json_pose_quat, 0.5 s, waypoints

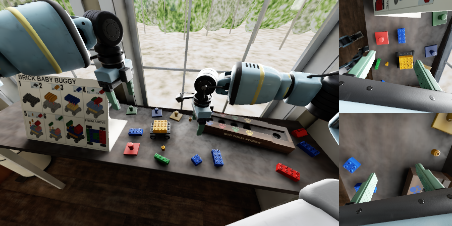R 533 -229 886, 0 0 -100, 98 -19 0, 81. L 595 47 1033, 1 1 -100, 83 -56 0, 82. Base. Camera 204 -21 1291, 72 -18 -67, -25 -97 0
{"right": {"position": [0.533, -0.229, 0.886], "rotation": [0.003, -0.772, -0.636, 0.000], "gripper": 0.081}, "left": {"position": [0.595, 0.047, 1.033], "rotation": [0.002, -0.883, -0.469, -0.004], "gripper": 0.082}, "base": [0.000, 0.000, 0.000]}

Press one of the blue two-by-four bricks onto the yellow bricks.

{"right": {"position": [0.472, -0.366, 0.884], "rotation": [0.003, -0.743, -0.670, 0.003]}, "left": {"position": [0.604, 0.046, 0.967], "rotation": [0.003, -0.980, -0.201, -0.002]}}
